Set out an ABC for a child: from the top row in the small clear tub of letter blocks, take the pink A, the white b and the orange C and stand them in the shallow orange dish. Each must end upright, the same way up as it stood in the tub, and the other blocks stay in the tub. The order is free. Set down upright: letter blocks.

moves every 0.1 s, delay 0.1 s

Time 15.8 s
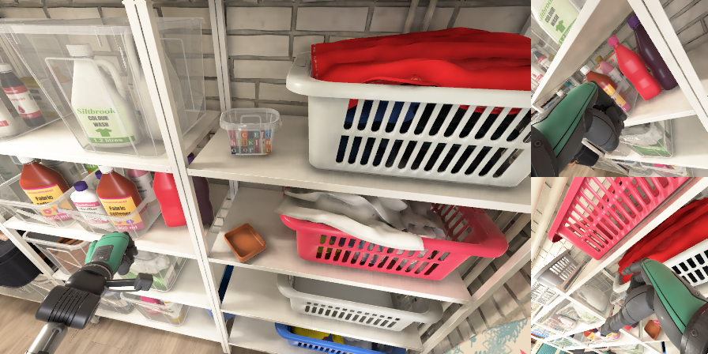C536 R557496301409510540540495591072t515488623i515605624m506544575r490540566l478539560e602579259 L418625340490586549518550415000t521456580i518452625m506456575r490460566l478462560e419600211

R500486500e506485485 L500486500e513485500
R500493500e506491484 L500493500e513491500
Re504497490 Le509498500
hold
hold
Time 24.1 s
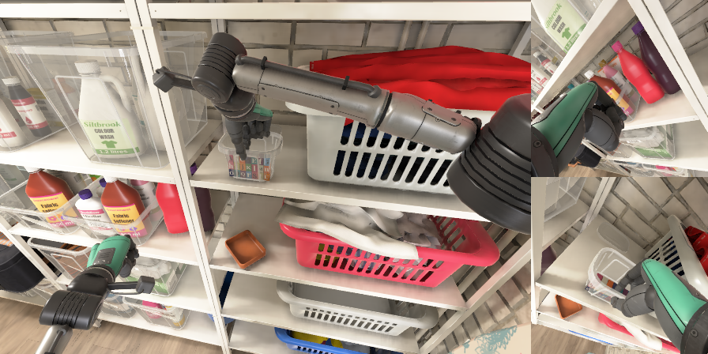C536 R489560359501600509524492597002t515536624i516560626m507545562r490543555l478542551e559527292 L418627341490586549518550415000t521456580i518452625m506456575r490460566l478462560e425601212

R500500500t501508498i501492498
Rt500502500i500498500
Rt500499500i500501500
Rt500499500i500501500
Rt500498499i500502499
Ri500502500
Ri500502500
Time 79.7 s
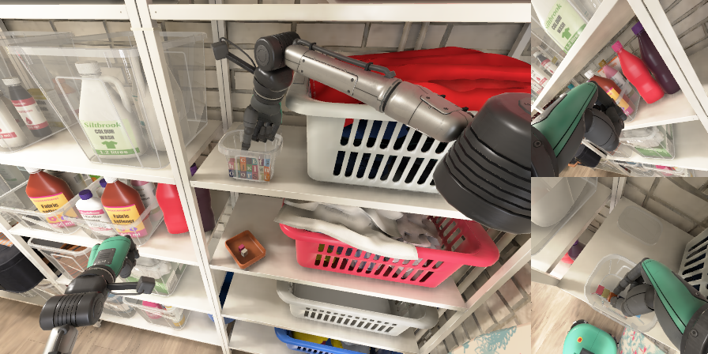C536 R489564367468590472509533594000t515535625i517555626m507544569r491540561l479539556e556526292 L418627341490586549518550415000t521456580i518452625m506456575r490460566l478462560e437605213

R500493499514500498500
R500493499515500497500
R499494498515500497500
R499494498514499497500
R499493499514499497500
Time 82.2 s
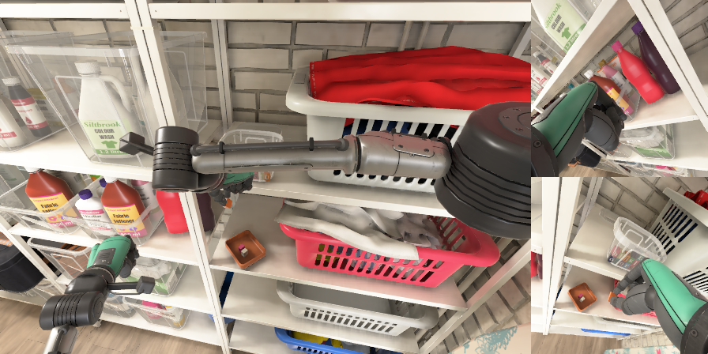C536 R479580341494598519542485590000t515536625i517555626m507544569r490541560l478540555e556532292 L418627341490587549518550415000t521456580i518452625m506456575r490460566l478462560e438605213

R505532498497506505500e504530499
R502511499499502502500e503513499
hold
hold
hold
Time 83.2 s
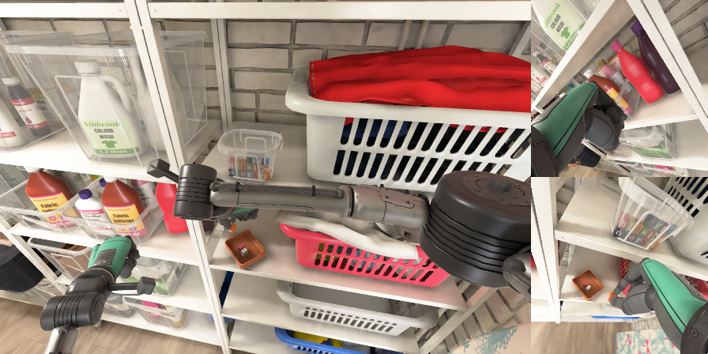C536 R481595340488598514550494586000t515536625i517555626m507544569r490541560l478540555e558546292 L418628341490586549518550415000t521456580i518452625m506456575r490460566l478462560e437604213

R500520500e500541497 L500520500e500521500
R500525500e499543497 L500525500e501522500
R499525500e499541497 L500525500e501522500
R499524500e499537498 L500524500e500521500
R499521499e499534498 L500521500e500521500
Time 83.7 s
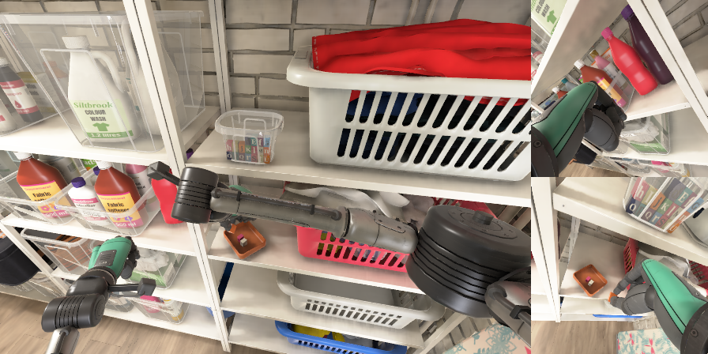C536 R481596340488598514551495586000t515536625i517555626m507544569r490541560l478540555e557556289 L418629340490586549518550415000t521456580i518452625m506456575r490460566l478462560e437603212

R500520499500499500500e499532499 L500520500499500500500e500520500
R500519500e499530499 L500519500e500520500
R500519501e498530499 L500519500e500519500
R499519500e498530499 L500518500e500519499
R500519500e498530500 L500519500e500519499
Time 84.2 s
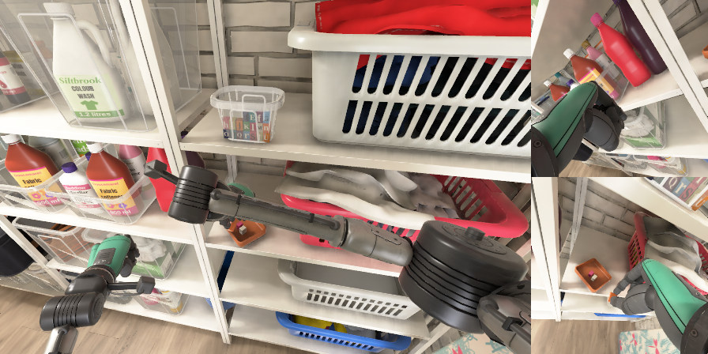C537 R481596338487598513550495586000t515536625i517555626m507544569r490541560l478540555e556562286 L418628338490587548518549415000t521456580i518452625m506456575r490460566l478462560e437603210

R500521500e498531499 L500520500e500519499
R500519500e498530500 L500519500e500519500
R500519500e497530500 L500519500e500519500
R500520499e497531500 L500520499e500519499
R499520499e496533499 L500521500e500519499
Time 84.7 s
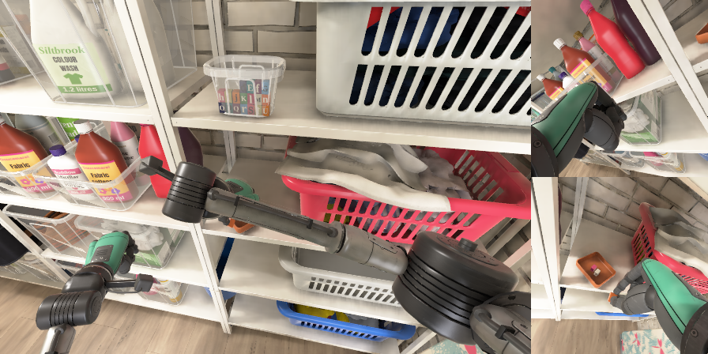C539 R480595334488598513550495586000t515536625i517555626m507544569r490541560l478540555e554566283 L417627334490587548518549415000t521456580i518452625m506456575r490460566l478462560e436601207

R499520500e495534498 L500520500e500519500
R499519500e495534498 L500518500e500519500
R500517500e495534498 L500517500e500519500
R500513500501500500500e494532498 L500514500e499518500
R500507500e493525496 L500507500e499512500
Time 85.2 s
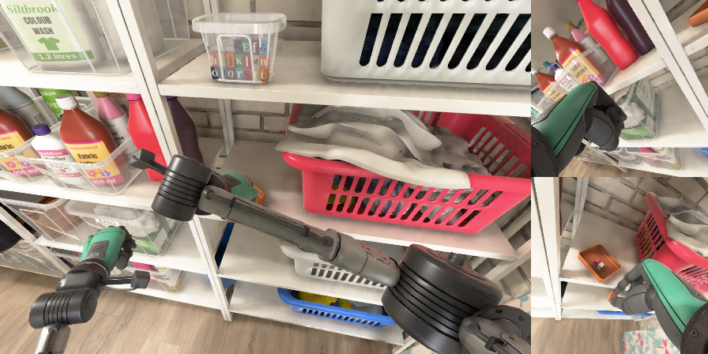C541 R479592330487598513550495586000t515536625i517555626m507544569r490541560l478540555e551572278 L416625330490587548518549415000t521456580i518452625m506456575r490460566l478462560e436599202

Re493515495 L500502500501500500500
R499499499
hold
hold
hold
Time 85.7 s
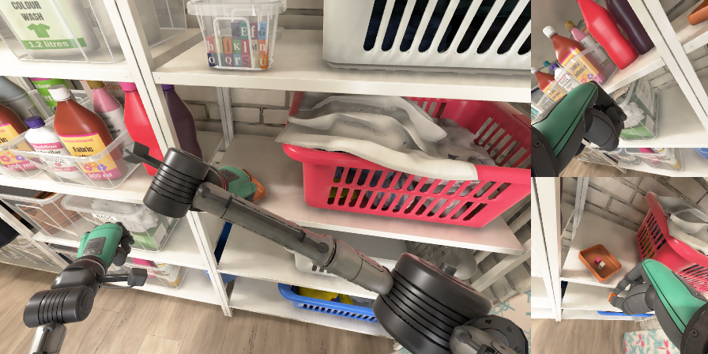C542 R479590329487598514550494586000t515536625i517555626m507544569r490541560l478540555e548576276 L416623329490586549518550415000t521456580i518452625m506456575r490460566l478462560e435599201

R508509513496505504500e507496503
R516516525492510508500e513491506
R517517530491511510500e514488508
R514515530492509510500e512486509
R511513531493509510500e509485510
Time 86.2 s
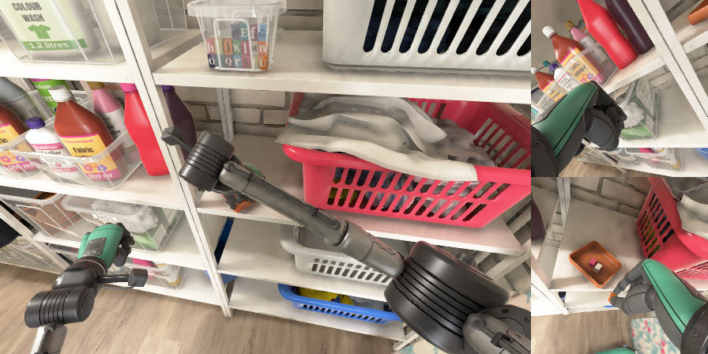C542 R484596339478597506561509579000t515536625i517555626m507544569r490541560l478540555e552573278 L416623329490586549518550415000t521456580i518452625m506456575r490460566l478462560e435599201

R507511531493508511500e505483509 L500500500
R505511529494506510500e502484508
R504511525495505509500e500486506
R503514518496504507500e499491504
R501515513497502505500e499493503
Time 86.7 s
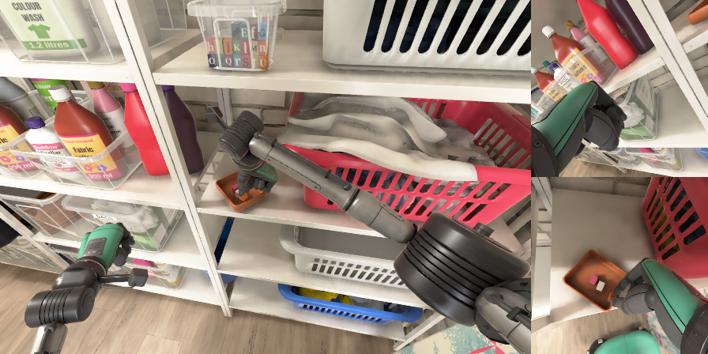C542 R486602354461592498566530569000t515536625i517555626m507544569r490541560l478540555e554565283 L416623329490587549518550415000t521456580i518452625m506456575r490460566l478462560e436599201

R501514506498501503500e501496502
R501511502e502498501
R501508500e502498501
R500506500e502498501
R500504500499500500500
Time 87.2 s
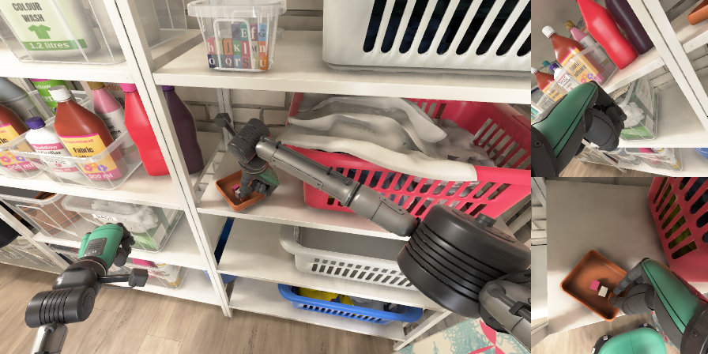C542 R486608356457590496566534567000t515536625i517555626m507544569r490541560l478540555e554562284 L416623329490587549518550415000t521456580i518452625m506456575r490460566l478462560e436599201

R500504500
hold
R500503499500500500500
hold
hold
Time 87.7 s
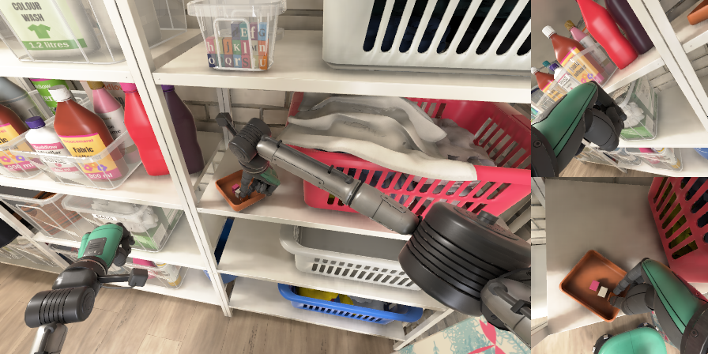C542 R486608356457590496566535567000t516536625i517555626m507544569r490541560l478540555e555561284 L416623329490587549518550415000t521456580i518452625m506456575r490460566l478462560e435599201

R500503500t501505498i500496499
R501503501t500502500i500499500e501496501
Rt500499500i500501500e502494502
R502503501t500499500i500502500
Rt500499500i500503500e502496502
R501501501t500498500i500503500
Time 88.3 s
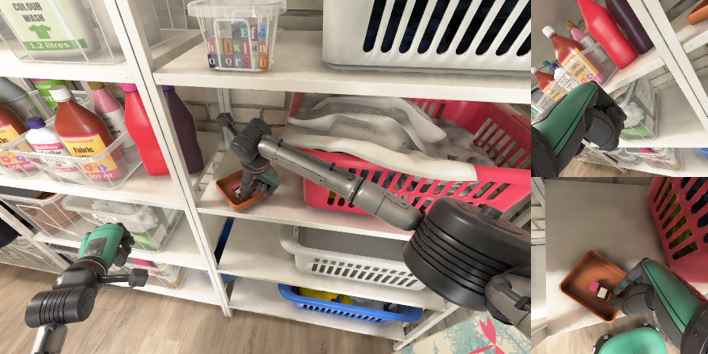C542 R487608357457590496566535567001t516534626i516555626m507544569r490541560l478540555e556560285 L416623329490587549518550415000t521456580i518452625m506456575r490460566l478462560e436599202

R500498500500500499500t499496499i499506500m500500501r500500501l500500501e501492503
R499493499501500498500m500500502r500500502l500499502e502489503
R498485494504499495500t499498499r500500503l501499503e503485504
R498480488505498493500t499500500m500500502l501499503e505480505
R496481481505497491500t500501500m500500502r500500502e505476505
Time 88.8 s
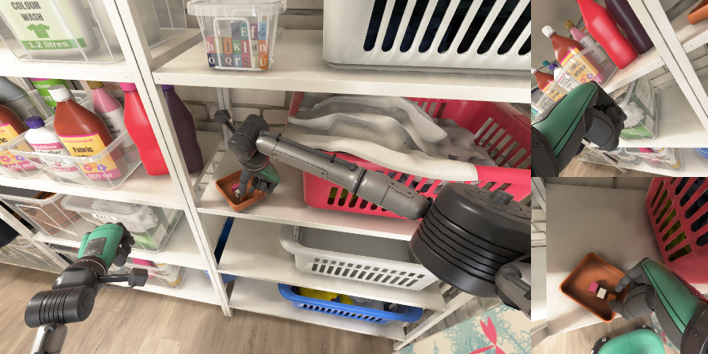C542 R487605356460592498567531568008t515530625i516562626m507544570r490541562l478539557e557554286 L416623329490587549518550415000t521456580i518452625m506456575r490460566l478462560e436599201

R496486475505495489500m500500502r500500502l500500502e504479504
R496491471505494489500t500501500m499500502e504487503
R496494469505493490500i500501500r500499501e504492501
R498498468505491491500m500500501r500499501
R500499469505491492500t500499500i500502500m500500501
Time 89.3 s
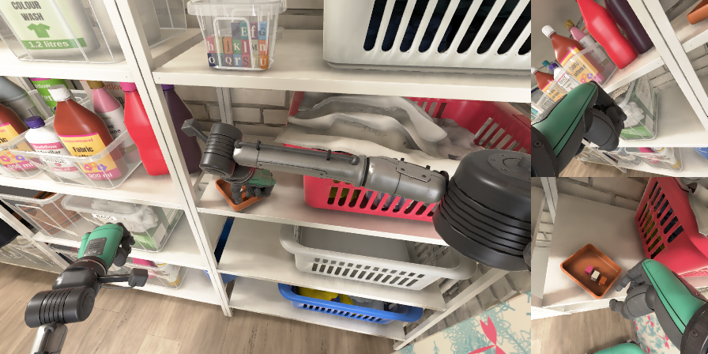C542 R485598343477597505564511576008t515531625i516562626m506544573r490541565l478539560e560545288 L416623329490587549518550415000t521456580i518452625m506456575r490460566l478462560e436599201

R502503469505490493500t500498500
R505503471505490493500
R510504476505490493500t500497500i499502500
R516506481506490493500t500499500e517493499
R527510483506490493500t500496500i500504500e526493496
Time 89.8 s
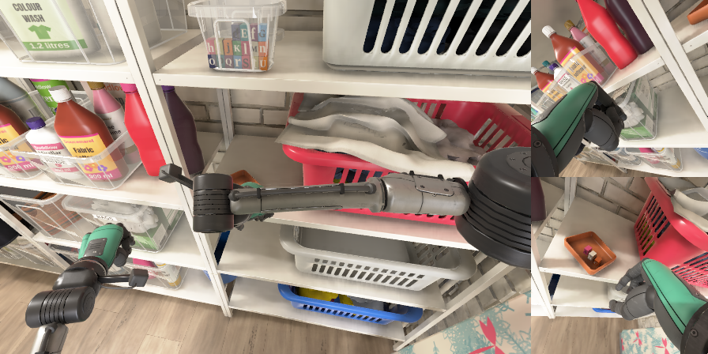C542 R488600328489598513549493587011t515528625i515564626m506544574r490540566l478539560e566545287 L416623329490587549518550415000t521456580i518452625m506456575r490460566l478462560e436599201

R536515483505490494500t500499500i500502500e535496492
R543517484505489495500t500495500i500505500e541495488
R547519485505489494500t500499500i500501500e543496485
R546518487505490495500t500495500i500506500e541496482
R543516489506491496500t500499500i500501500e538494480
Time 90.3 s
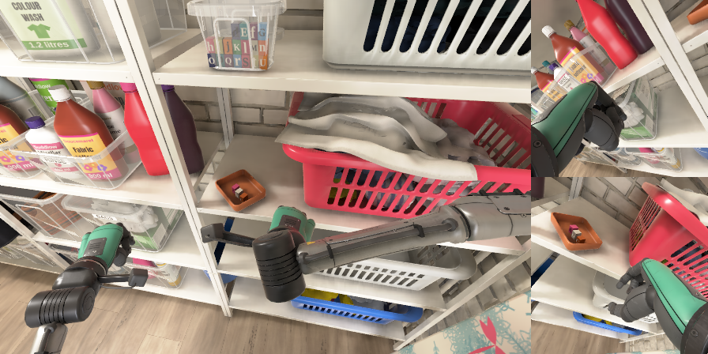C542 R508607319497597524529478593017t515524625i515569626m506544574r490540566l478539560e585541282 L416623329490587549518550415000t521456580i518452625m506456575r490460566l478462560e435599201

R541515490506491496500t500494500i499506500e536494478
R541514490506490496500t500499500i499501500e537497473
R541514490506490496500t500494500i499506500e542508464
R541514491506491497500t500499500i500501500e545517452
R542514491506491497500t500494500i500505500e543520442
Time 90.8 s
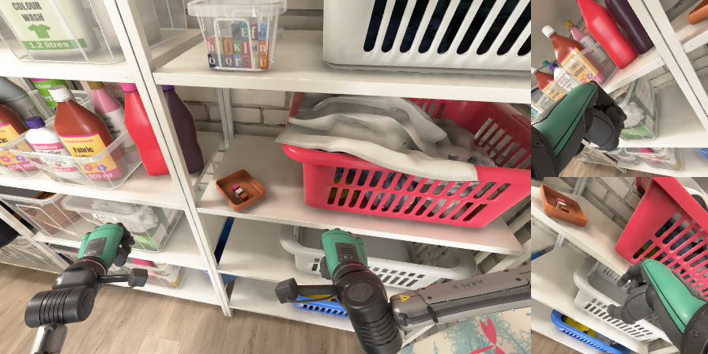C542 R532615315499594535509465593024t515520625i515574626m506544574r490540566l478539560e607540268 L416623329490587549518550415000t521456580i518452625m506456575r490460566l478462560e436599201

R506501500500500501500 L506497500
R508501499 L511495501
R506500500
L505498500
hold
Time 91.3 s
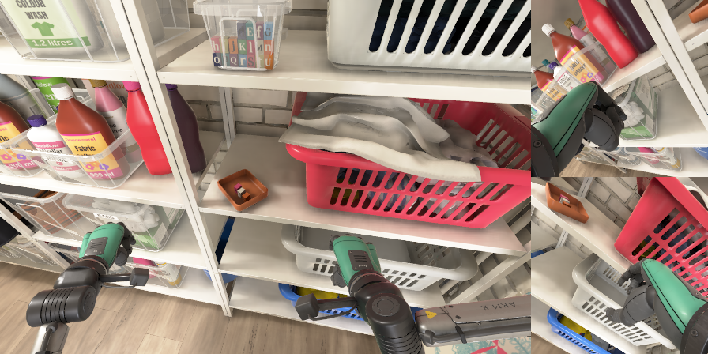C542 R535617313499593537504463593032t515514625i515579626m506544574r490540566l478539560e613543263 L417623329491587549518550415000t521456580i518452625m506456575r490460566l478462560e438599201

R505501500500500501500
R505501500e498494504 L505497500
Re495489508
hold
hold
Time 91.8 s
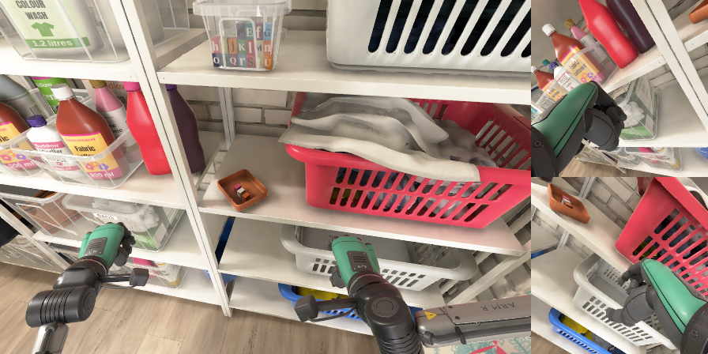C542 R535617313499593537504463593033t515514625i515579626m506544574r490540566l478539560e613543264 L417623329490587549518550415000t521456580i518452625m506456575r490460566l478462560e438599202

R493503504498503501500t500501500i500499500
R482506507497506501500t500500499i500501500
R476511506497506501500
R475513504498506500500t500499500i500502500e472515520 L498501500
R477518502499505499500e471516518 L496501499
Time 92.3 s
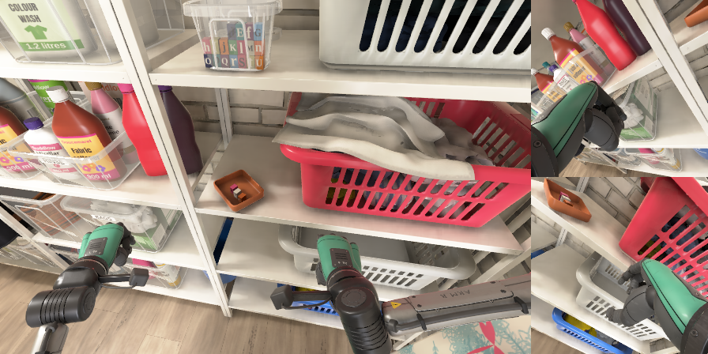C542 R526620315499594533511467594032t515514624i515579626m506544574r490540566l478539560e601547270 L416623329490587549518550415000t521456580i518452625m506456575r490460566l478462560e435599201

R482523500500504498500t500498500i500502499
R487532497501503497500i500501500
R491535495502502497500i500501500e477525504 L502498500
R496524496e486514502 L501499500
Re496504500
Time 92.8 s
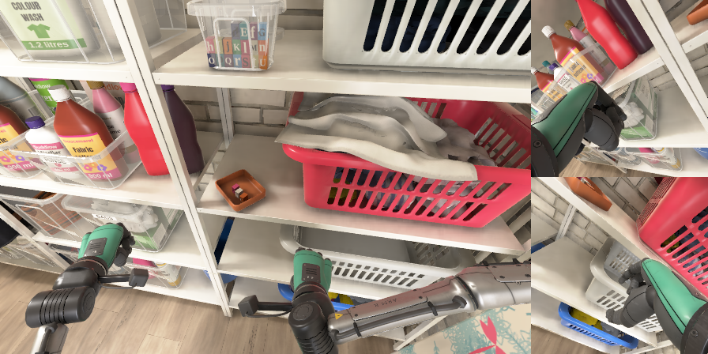C542 R518634314505594533517466593036t514512624i515582626m506544574r490540566l478539560e588559276 L416623329490587549518550415000t521456580i518452625m506456575r490460566l478462560e436599201

L500500500
hold
hold
hold
L517492502495504499500e482499503
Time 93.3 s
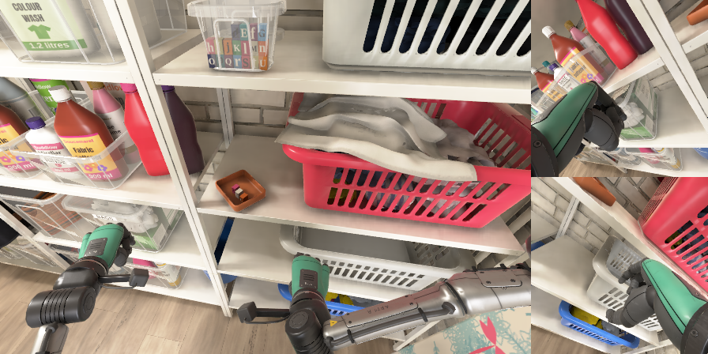C542 R517636314505594534517466592036t514512624i515582626m506544574r490540566l478539560e587560277 L416623329490587549518550415000t521456580i518452625m506456575r490460566l478462560e436599201

L534484504491508499500e462497510
L539481504489509499500e457496518
L540481505490508498500e469500525
L541481505491508499500
L541481505492508499500
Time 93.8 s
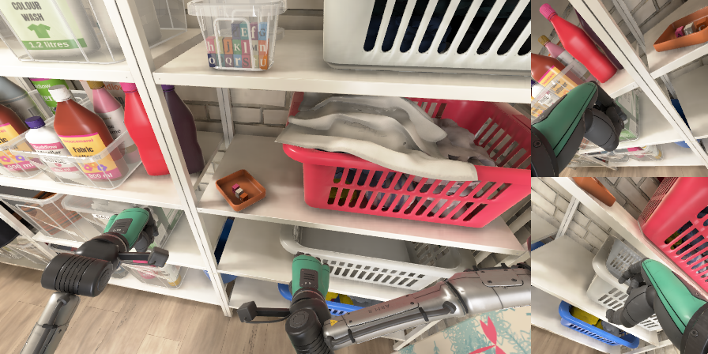C542 R518636314505594534517466592036t514512624i515582626m506544574r490540566l478539560e587560277 L435615331497594535507535407000t521456580i518452625m506456575r490460566l478462560e421598208

R500500500 L543480504493508499500
L545479504493507500500
L545479505494507500500
L544480506495507499500
L537485509497506499500
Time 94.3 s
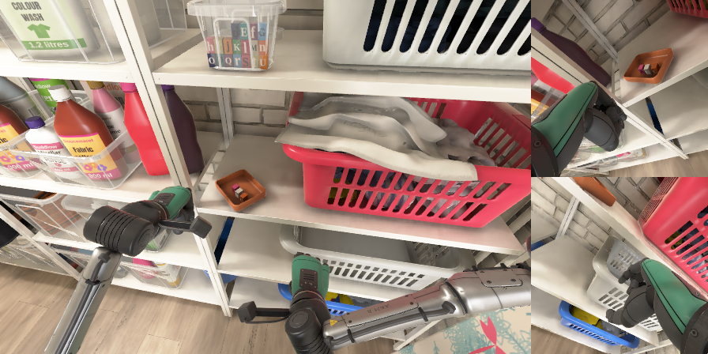C542 R517636314505594534517466592036t514512624i515582626m506544574r490540566l478539560e587560277 L459605332501597523494523403000t521456580i518452625m506456575r490460566l478462560e422604229

L530489515499505500500
L525492526501504500500
L522495536503504499500
L519497542504504498500
L516498543505503499500
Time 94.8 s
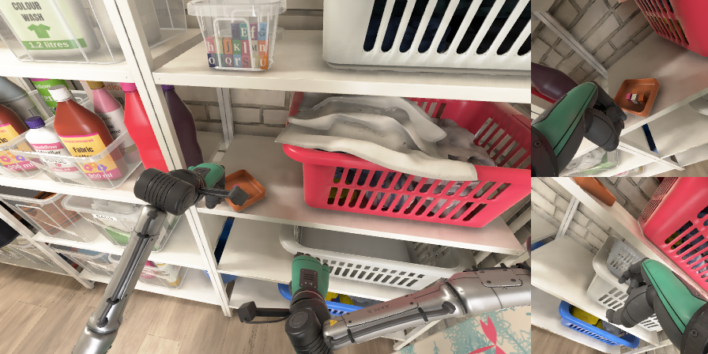C542 R517636314505594534517466592036t514512624i515582626m506544574r490540566l478539560e587560277 L474600346503597524486524404000t521456580i518452625m506456575r490460566l478462560e430605249

L513499540505502499500
L510501536504501499500
L509502534504501499500
L507503532504501499500
L506505530504500499500
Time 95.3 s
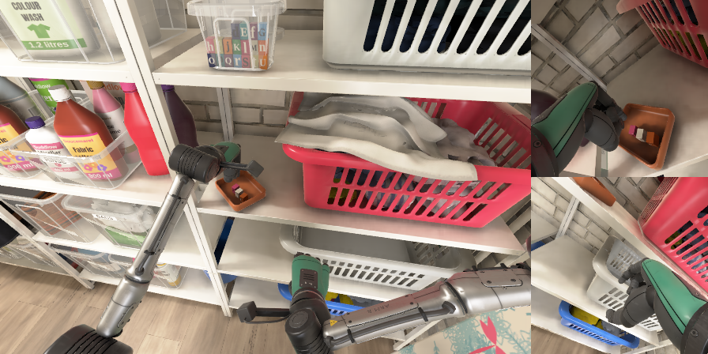C542 R517636314505594534517466592036t514512624i515582626m506544574r490540566l478539560e587560277 L480600367505595530483530406000t521456580i518452625m506456575r490460566l478462560e436602263

L505506527504500499500
L503504516
L501501505
hold
hold
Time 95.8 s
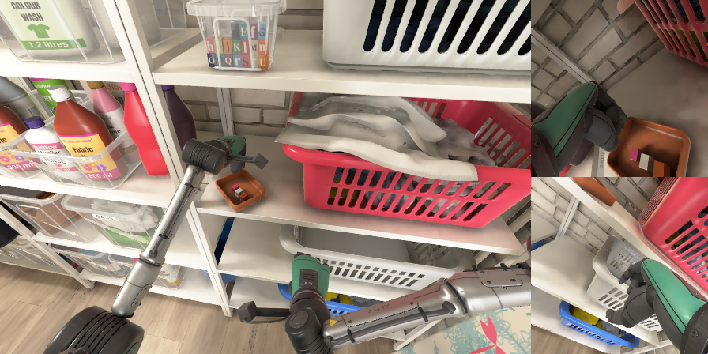C542 R517636314505594534517466592036t514512624i515582626m506544574r490540566l478539560e587560276 L482602376506594533483534407000t521456580i518452625m506456575r490460566l478462560e439599269

hold
hold
R500501500e503506497
R499503499e509522487 L499499500
R499507499e513535480 L500498500e499506504
R500511499e513540478 Le500510506
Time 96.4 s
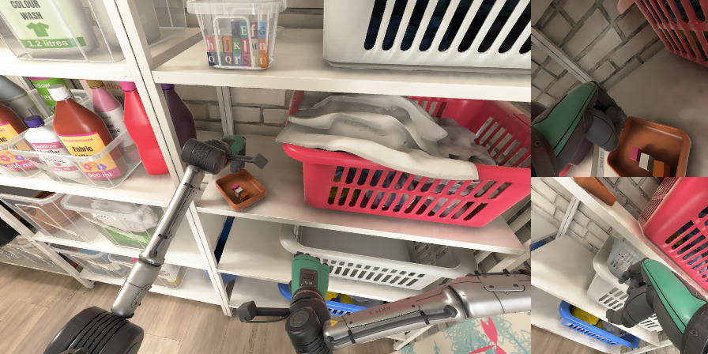C542 R517636314505594534517466593036t514512624i515582625m506544574r490540566l478539560e589564274 L482601376506594534483534408000t521456580i518452625m506456575r490460566l478462560e439599269

R499514500500499500500e511543479 L500499500e501513507
R499516500e508544479 Le501515509
R499517500500500501500e506545479 Le501517511
R499519500e504546480 Le502519512
R499519500e502546480 Le502519513
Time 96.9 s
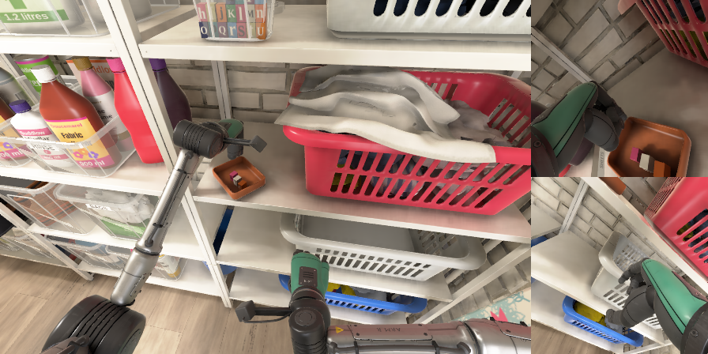C544 R517636310505594532517467593036t514512624i515582625m506544574r490540566l478539560e593578259 L481592372506594534483534408000t521456580i518452625m506456575r490460566l478462560e439598269

R499519500e501544480 Le503519514
R499518500e499543480 Le503518515
R499518499501499500500e498541480 Le503518515
R499516500e497537480 L500499500e503516513
R499513500e495532480 L500500500e502513511
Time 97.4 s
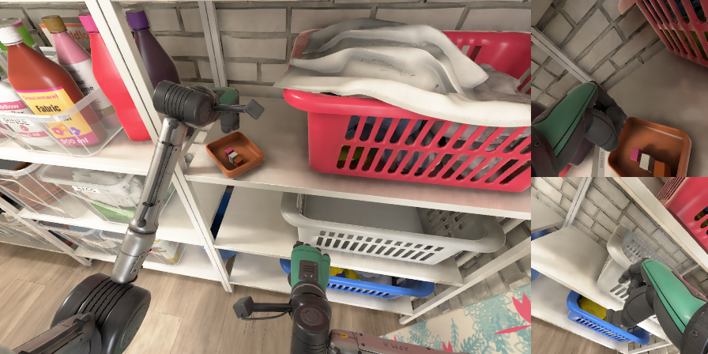C547 R516633305505595532517467593036t514512624i515582625m506544574r490540566l478539560e592590243 L480580367506594534484534407000t521456580i518452625m506456575r490460566l478462560e439595271

R499509500e493528479 Le502510509
R499507500501500500500e492523479 L500500500e501508507
Re491518478 L500501500e501505504
R499500500501500500500e492511481
Re496504490 L500500499
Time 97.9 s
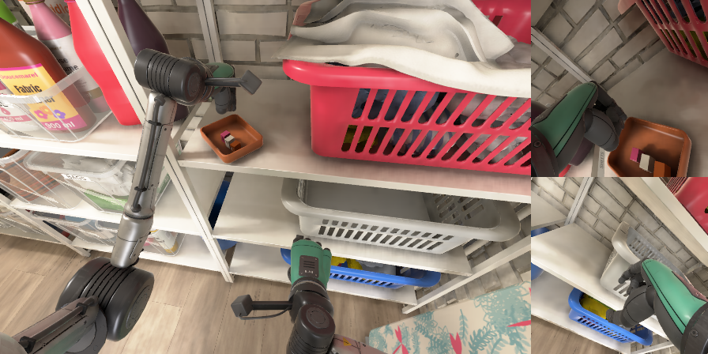C549 R515630301505594533516467593036t514512624i515582625m506544574r490540566l478539560e588595227 L479571363506594534484534407000t521456580i518452625m506456575r490460566l478462560e440592272

hold
hold
hold
L500510498
L500519497
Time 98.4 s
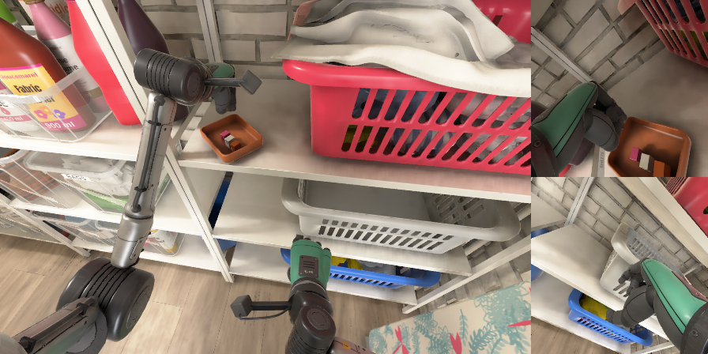C549 R515630301505594534516466593036t514512624i515582625m506544574r490540566l478539560e587596225 L479571363506594534484534407000t521456580i518452625m506456575r490460566l478462560e440592272

L500520497
L500515499
L500509502
L501504504
L502501507500499500500e498497506
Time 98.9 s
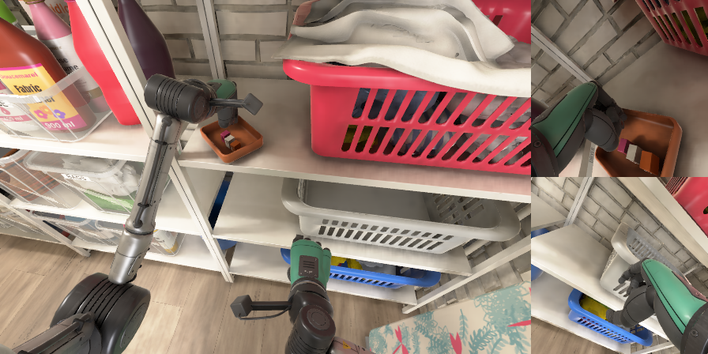C549 R515630301505594534516466593036t514512624i515582625m506544574r490540566l478539560e587596225 L479579362506594534484534408000t521456580i518452625m506456575r490460566l478462560e438595267

L502500511e495494509
L501500514500499500500e493492511
L501500515500498499500e497493510
L502500517501497499500
L503500520502497500500
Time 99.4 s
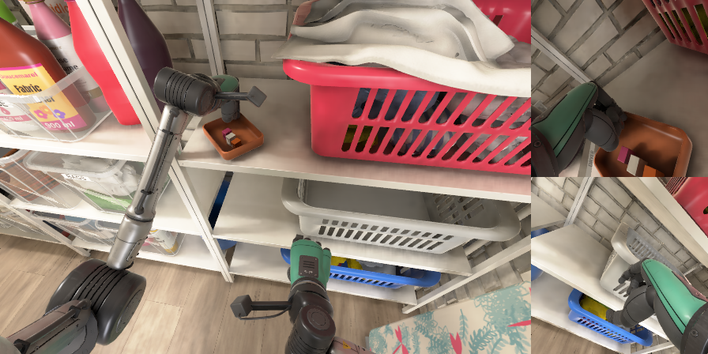C549 R515630301505594534516466593036t514512624i515582625m506544574r490540566l478539560e587596225 L480579369505594534486534407000t521456580i518452625m506456575r490460566l478462560e437591272

L503500522502497500500
L502500523502497500500
L503500524502497500500
L503499525502497500500e502488515
L503499526502497500500e497484517
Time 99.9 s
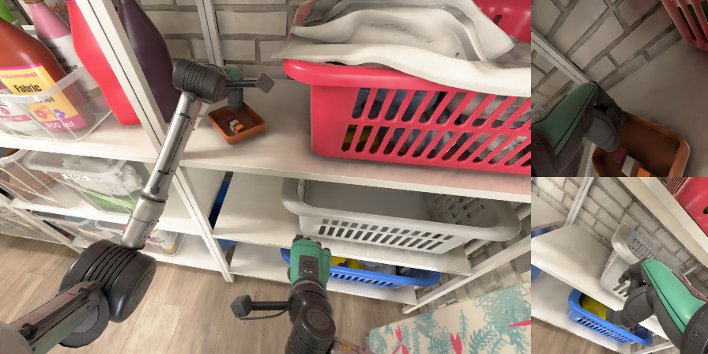C549 R515630301505594534516466593036t514512624i515582625m506544574r490540566l478539560e587596225 L481579381503593537491537407000t521456580i518452625m506456575r490460566l478462560e441587278

L502500528502497500500e502484516
L503500529502497499500e506483516
L504500529501497499500e503481518
L504499528501497500500e504480517
L503500527501498500500e506479516
